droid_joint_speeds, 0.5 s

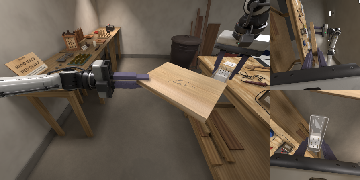R joints 122 47 -110 78 -87 93 -108, 570 -384 230, 21 -21 -95, 71 71 0, 53. L joints 96 45 -107 100 18 38 -21, 467 -35 259, -1 -100 -1, -1 -1 100, 19. Torso joints 390. Base. Head 0 39. Camera 156 1 470, 78 0 -63, 0 -100 0

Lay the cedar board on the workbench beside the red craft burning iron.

[0.00, 0.00, 0.00, 0.01, 0.00, 0.00, 0.00, 0.61, 0.00, 0.00, 0.00, 0.00, 0.00, 0.00, 0.00, 1.00, 0.000, 0.325, -0.032, -0.395, 0.00, 0.00]
